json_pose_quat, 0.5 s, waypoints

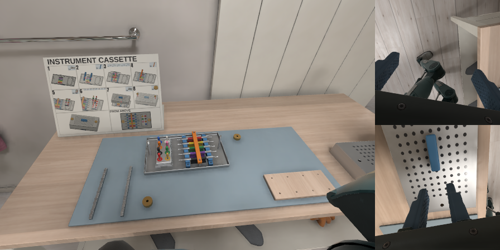R 218 -735 948, 1 1 -100, -98 21 -1, 28. L 287 423 982, 1 1 -100, 79 -62 0, 110. Base. Camera 109 -30 1311, 71 -27 -65, -35 -94 0
{"right": {"position": [0.218, -0.735, 0.948], "rotation": [0.005, -0.629, 0.777, 0.000], "gripper": 0.028}, "left": {"position": [0.287, 0.423, 0.982], "rotation": [0.003, -0.900, -0.437, -0.004], "gripper": 0.110}, "base": [0.000, 0.000, 0.000]}

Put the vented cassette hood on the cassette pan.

{"right": {"position": [0.200, -0.777, 0.928], "rotation": [0.001, -0.598, 0.801, -0.002]}}
